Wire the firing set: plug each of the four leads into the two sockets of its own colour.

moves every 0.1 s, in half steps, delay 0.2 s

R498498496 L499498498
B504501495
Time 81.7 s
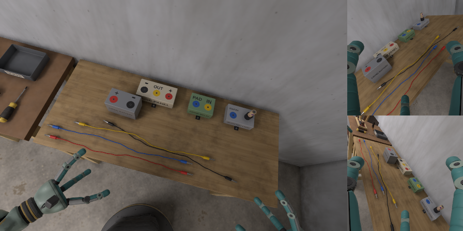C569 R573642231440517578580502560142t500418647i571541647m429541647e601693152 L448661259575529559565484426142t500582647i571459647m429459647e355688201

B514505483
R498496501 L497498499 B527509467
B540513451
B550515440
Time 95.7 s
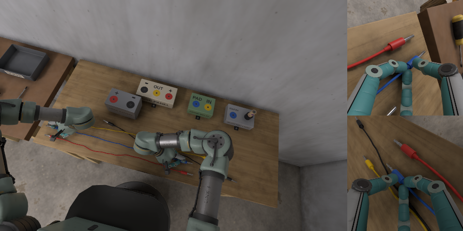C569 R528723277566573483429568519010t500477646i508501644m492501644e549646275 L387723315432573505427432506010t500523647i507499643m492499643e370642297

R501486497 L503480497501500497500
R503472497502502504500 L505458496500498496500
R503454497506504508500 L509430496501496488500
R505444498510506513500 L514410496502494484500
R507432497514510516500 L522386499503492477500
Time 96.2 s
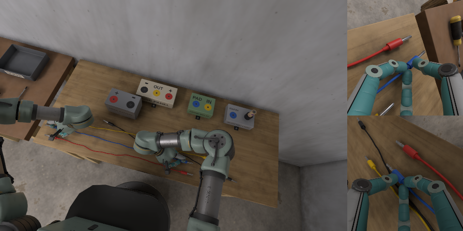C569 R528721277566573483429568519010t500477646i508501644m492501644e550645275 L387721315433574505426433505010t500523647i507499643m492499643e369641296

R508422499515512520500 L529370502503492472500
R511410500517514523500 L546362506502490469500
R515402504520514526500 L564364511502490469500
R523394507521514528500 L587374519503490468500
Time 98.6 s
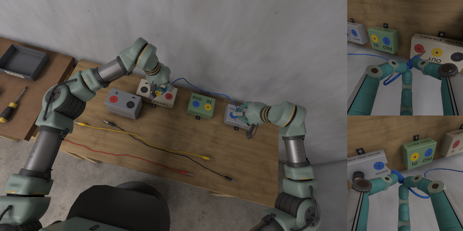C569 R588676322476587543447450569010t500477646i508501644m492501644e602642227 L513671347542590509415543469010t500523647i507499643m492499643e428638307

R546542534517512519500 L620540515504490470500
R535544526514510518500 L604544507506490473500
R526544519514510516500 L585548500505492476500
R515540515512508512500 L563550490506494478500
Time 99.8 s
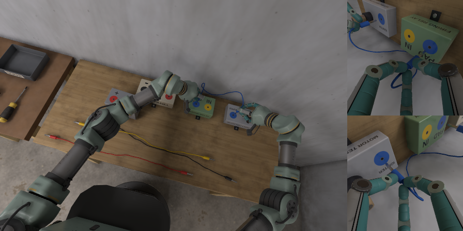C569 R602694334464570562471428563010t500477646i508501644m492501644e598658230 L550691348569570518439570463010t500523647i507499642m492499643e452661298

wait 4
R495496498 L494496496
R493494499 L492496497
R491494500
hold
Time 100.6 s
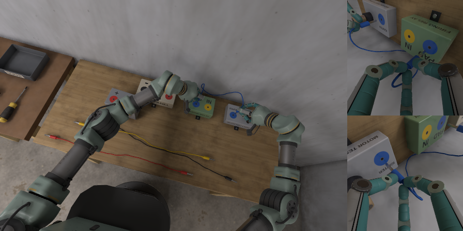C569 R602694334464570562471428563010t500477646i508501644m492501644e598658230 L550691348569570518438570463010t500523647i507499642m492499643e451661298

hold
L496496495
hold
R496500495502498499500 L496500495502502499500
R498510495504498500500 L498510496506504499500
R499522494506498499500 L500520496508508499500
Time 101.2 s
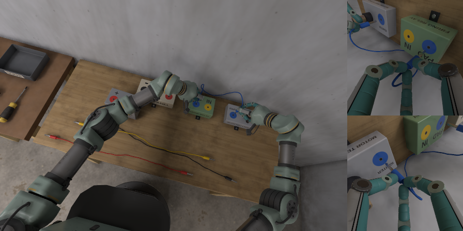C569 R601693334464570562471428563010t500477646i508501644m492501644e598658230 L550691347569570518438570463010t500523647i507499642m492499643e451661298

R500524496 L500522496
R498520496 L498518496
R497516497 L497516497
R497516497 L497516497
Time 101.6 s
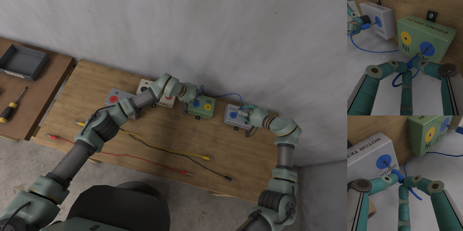C569 R602697333464568564470427561010t500477646i508501644m492501644e598660229 L550694347570569518437571468010t500523647i507499642m492499643e451663297

R497510497 L497510497
hold
hold
R497498497 L496498495
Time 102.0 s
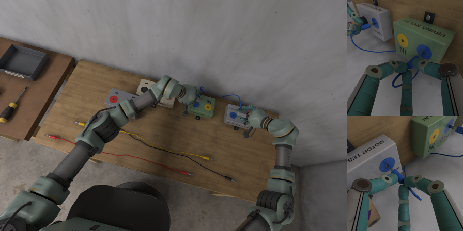C569 R602700333464568564470427561010t500477646i508501644m492501644e598662229 L550697347570569518438571468010t500523647i507499642m492499643e451665297

R497504497 L494506496
R498514495 L494514496
R498524495 L492524497
R499532492 L491530495
R499540494 L490538498
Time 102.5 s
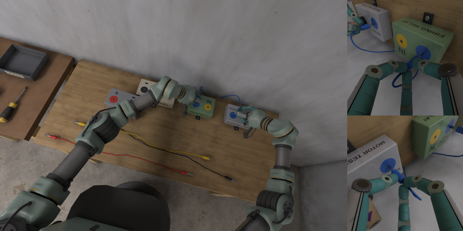C569 R602701333464568564470427561010t500477646i508502644m492502644e598662229 L550698347570569518438571468010t500523647i507499643m492499643e451666297

R500540496 L493542499
R500546496 L493546499
R498550496 L494548496m511508493
R497546499 L497542497m511510492
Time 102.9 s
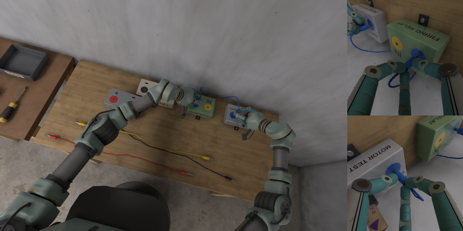C569 R602705332464567565470426560012t500477646i508505645m492506645e597665229 L549702347570569518438572469011t500523647i507497643m493493643e450669296

R498530501 L499526498
R496506502 L499510498m512508493
R493490505 L504494500
R493488505 L504490500
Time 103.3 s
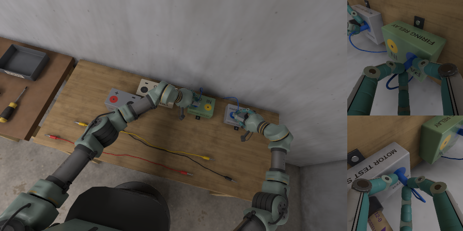C569 R602708332464566565470425559015t500477646i509508645m492508645e596667229 L549705347571568519439573469013t500523647i507494643m492491644e450671295

hold
Li487502493m512504494
Li487500493m512502494
hold
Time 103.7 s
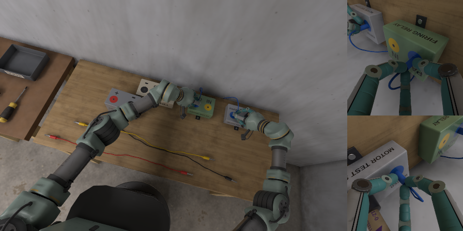C569 R602707333464568564470426561011t500477646i510503645m492503644e597665229 L550704347570569518438571468010t500523647i507499642m492496643e451669295

Li506496501m495497499
Li511494500m490494499
Li510495499m490495499
Li512493501m490495500
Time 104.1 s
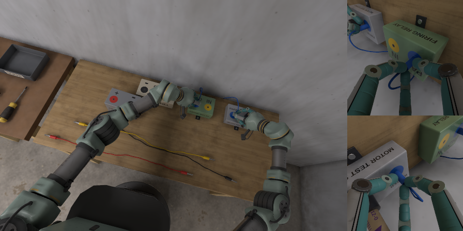C569 R602707333464568564470427561011t500477646i509502644m492503644e597665229 L550704347570569518438571468012t500523647i508498642m491495642e451669296

Li502497503m499499503
Li498499504m503501504
Li494501503m506502503
Li495501502m504502502
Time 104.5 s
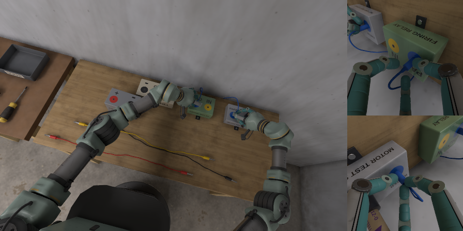C569 R602707333464568564470427561011t500477646i509502644m492503644e597665229 L550704347570569518438571468027t500523647i519492643m481490642e451669296

hold
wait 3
Ri510506499m490506499
hold
Ri510506499m490506499
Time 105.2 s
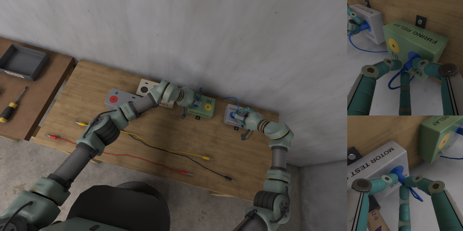C569 R602707333464568564470427561011t500477646i509502644m492503645e597665229 L550704347570569518438571468020t500523647i513493646m486492646e451669296

Ri506504501m494504501
Ri499501502m500500502
Ri496499503m503499503
Rm504499502
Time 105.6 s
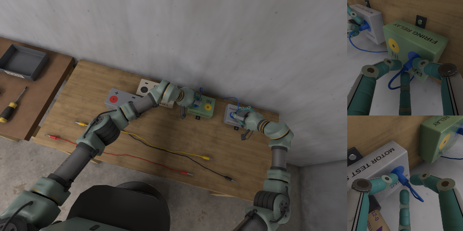C569 R602708333464568564470427561025t500477646i518508643m483509643e597665229 L550704347570569518438571468020t500523647i513493646m486492646e451669296

Ri496499501
Rm502499501
hold
hold
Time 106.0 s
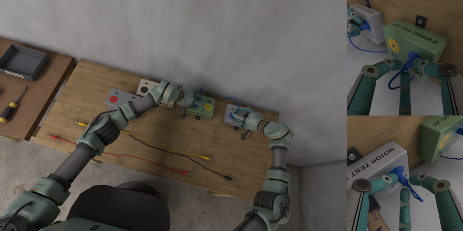C569 R602707333464568564470427561022t500477646i515508646m485508646e597665229 L550704347570569518438571468020t500523647i513493646m486492646e451669296

Rm501500500
hold
R497494497 L493494494
R500484489 L484486488
R502474479499498498500 L471476480501500502500
R502464469498496495500 L454464470501504508500
R495460465493494490500 L437458462501508517500
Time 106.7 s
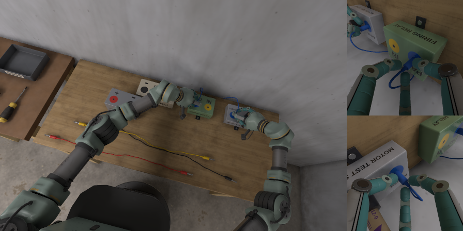C569 R602706332464568564470427561020t500477646i513508646m487508647e597665228 L549704346570569518438571468020t500523647i513493646m486492646e450670296

R488458457488490483500 L414454455501512528500
R477456453481486476500 L397456449499516538500
R462458444476480469500 L379460448500518544500
R449462439470478463500 L369464446499520548500
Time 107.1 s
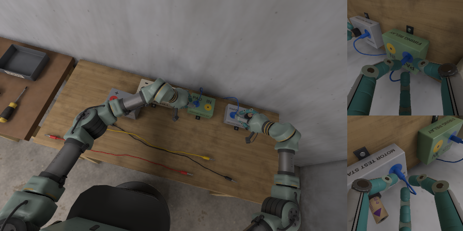C569 R602700326466573559462432563020t500477646i513508646m487508647e601661224 L537697340562577516428564472020t500523647i513493646m486492646e439667301

R436472434470476461500 L361474448500520550500
R428478436469476459500 L357478449500520550500
R422488438469476459500 L355488453498520551500
R419494444467476460500 L354492455498520551500
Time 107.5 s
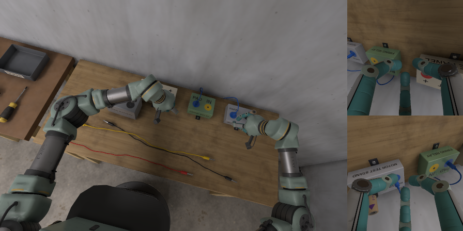C569 R595695316476587544443451566020t500477646i513508646m487508647e604652220 L517692332543590511413544480020t500523647i513493646m486492646e425655306

R415500446467476460500 L355500459498522551500
R414504448467476460500 L354504462500522550500
R413510451469476459500 L353510464499520553500
R413514451469476459500 L354514466501520552500
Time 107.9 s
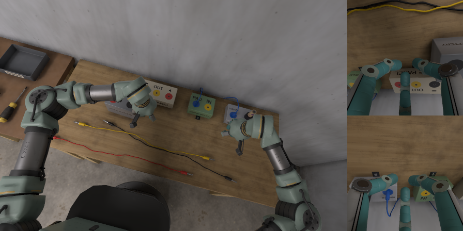C569 R582695305494597524425480563020t500477646i513508646m487508647e603645223 L491692324515599507402516491020t500523647i513493646m486492646e413643308

R414518453469476459500 L354520471499520553500
R414522455467476460500 L358526475500520550500
R416528458467476460500 L365532481499518548500
R421530460470478461500 L374536486500518544500
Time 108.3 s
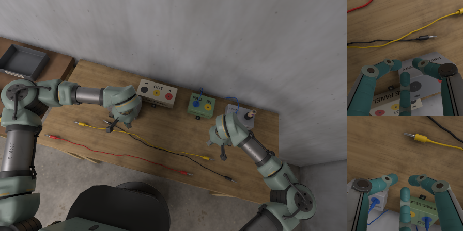C569 R566698295520598504415515550020t500477646i513508646m487508647e598639235 L462695317482598508402481505020t500523647i513493646m486492646e403634307

R430532465474480466500 L388536493500516539500
R439530470477482468500e422490580 L402538495500514535500
R449530474480486474500e424490571 L421536500500510530500
R460526478484488479500e430494559 L436538504501510526500
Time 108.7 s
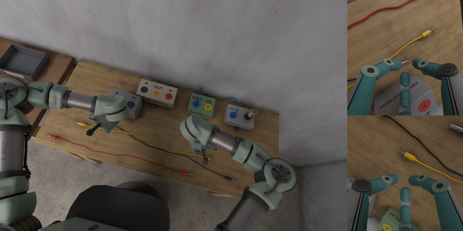C569 R553703288542590491416543533020t500477646i513508646m487508647e586636251 L439702315458590511411457515020t500523647i513493646m486492646e397630306

R470524482486490484500 L451532508501508522500
R479520487490492487500 L465528509500508515500
R488512492 L481516506500504511500
R494504496497498497500
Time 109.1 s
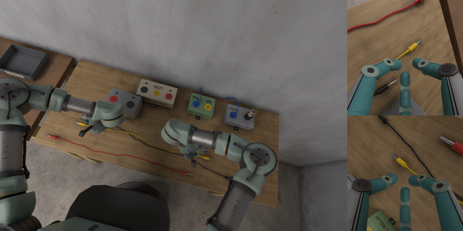C569 R547708285555582487421557522020t500477646i513508646m487508647e574634262 L427708316445582514420443520020t500523647i513493646m486492646e395630306

R498498496
hold
hold
hold
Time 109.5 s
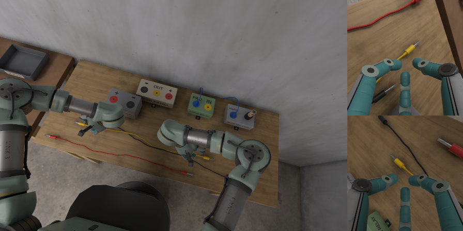C569 R546709284557581486422559520020t500477646i513508646m487508647e570635264 L426710317443581515422441521020t500523647i513493646m486492646e396631306

hold
R502498499 L501498497
R504500498 L504498498
R504500498
hold
L501498497
hold
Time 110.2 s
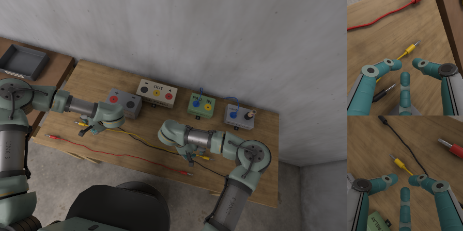C569 R546710284557581486422559520020t500477646i513508646m487508647e571635264 L426710317443581515422441521020t500523647i513493646m486492646e397631306

hold
R511510495498502496500 L489510500502500504500
R523524492499502492500 L477524503503502507500
R535540489497502488500 L465540505503502512500
R537546490498502486500 L461544506504504514500
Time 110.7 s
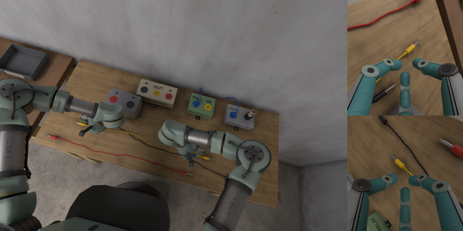C569 R546710284557581485422559520020t500477646i513508646m487508647e571635264 L426710317442580515422440521020t500523647i513493646m486492646e397631306

R533546490496502486500 L465544505504502514500
R527542492497502488500 L472540506505502511500
R521532493499502492500 L479534503503502507500
R516524493 L484526503
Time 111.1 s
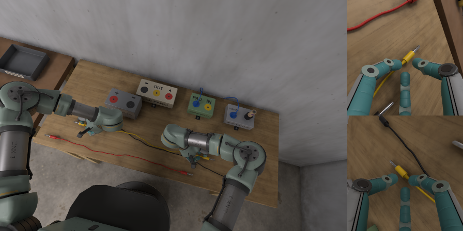C569 R553719283564575482428566519020t500477646i513508646m487508647e571640264 L419719319436575518428434520020t500523647i513493646m486492646e397636307

R509512496
L496504500
Ri500501501 Li501497501m499498502
Ri501501502m498502501 Li501496502m499496502
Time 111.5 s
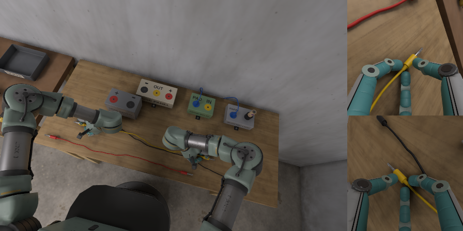C569 R556723282566573482430568520019t500477646i513507646m487507646e570643264 L417723320434573519430432520018t500523647i513494646m487494646e397639307

Ri501502502m498504501 Li502494503m499494503
Ri502503503m497505502 Li491502499m510502499
Ri503505503 Li481509487m520509487
Ri504506502m496506502
Li485505490m515506489
Li487500493m513500492
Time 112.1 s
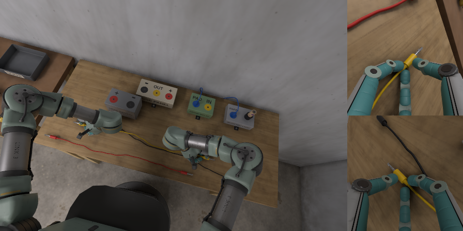C569 R556723282566573482430568520018t500477646i512506647m487507646e570643264 L417723320434573519430432520014t500523647i510495646m491495646e397640307

hold
Li487499494
hold
hold
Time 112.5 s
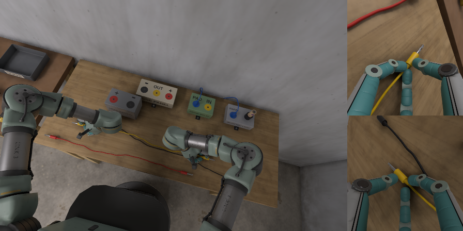C569 R556723282566573482430568520019t500477646i513507647m487508646e570643264 L416723320434573519430432520010t500523647i508499643m492500643e397640307

hold
Ri482490488m518490489
Rm519489488
hold
Ri487496492m512496492
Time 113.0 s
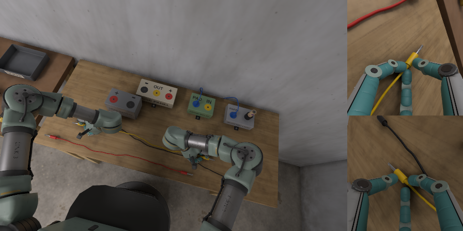C569 R556723282566573482430568520017t500477646i511507646m488507645e570643264 L416723320434573519430432520010t500523647i508499643m492499643e397640307

Rm511499494
Ri485498491
Ri485497491m512498493
Ri485496490m513497492
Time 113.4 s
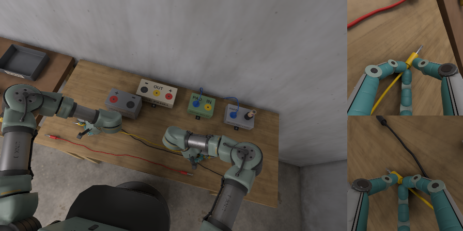C569 R556723282566573482430568520009t500477646i508499642m494500641e570644264 L416723320434573519430432520010t500523647i508499643m492499643e397640307

Rm513496492
hold
hold
hold
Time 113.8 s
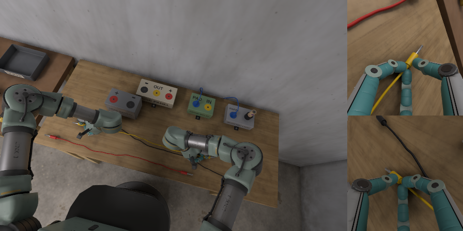C569 R556723282566573482430568520009t500477646i508497641m494498641e570644264 L416723320434573519430432520010t500523647i508499643m492499643e397640307

R501484497502500504500 L501480497501498497500
R501466497503502507500 L501460497499498492500
R501444497508508514500 L501432497499496483500
R501428497514512522500 L503414497499496474500
R502410499518518531500 L509392500500494465500
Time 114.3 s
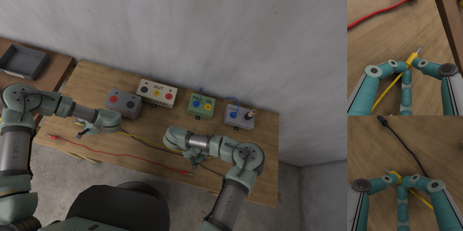C569 R556722282565574482429567520009t500477646i508497641m494498641e572642263 L416722320435573519429432520010t500523647i508499643m492499643e396638307

R505396502523520538500 L515376504499492459500
R508384508525522542500 L526364510499490452500
R507380512526524545500 L541364515500490450500
R508380523526524545500 L564374526501490447500
